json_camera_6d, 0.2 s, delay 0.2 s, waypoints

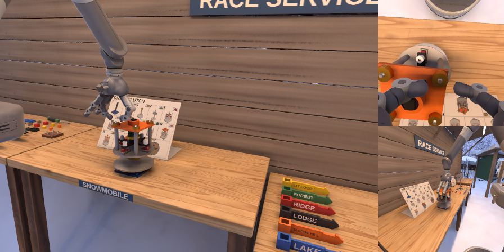R -300 -27 1026, -5 96 27, -93 -15 34, 38, tips 0 -32 157, 30 124 157, 0 30 160, -30 122 159. Base. Camera 496, 5 -96 -27
{"arm": {"position": [-0.300, -0.027, 1.026], "rotation": [-0.371, 0.234, -0.899, -0.927, -0.145, 0.345], "gripper": 0.038, "thumb": [0.000, -0.032, 0.157], "index": [0.030, 0.124, 0.157], "middle": [0.000, 0.030, 0.160], "ring": [-0.030, 0.122, 0.159]}, "base": [0.000, 0.000, 0.000]}

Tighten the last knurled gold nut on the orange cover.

{"arm": {"position": [-0.301, -0.019, 1.028], "rotation": [-0.375, 0.234, -0.897, -0.926, -0.146, 0.349], "gripper": 0.031, "thumb": [0.000, -0.027, 0.158], "index": [0.030, 0.124, 0.157], "middle": [0.000, 0.025, 0.160], "ring": [-0.030, 0.125, 0.157]}, "base": [-0.001, 0.000, 0.000]}
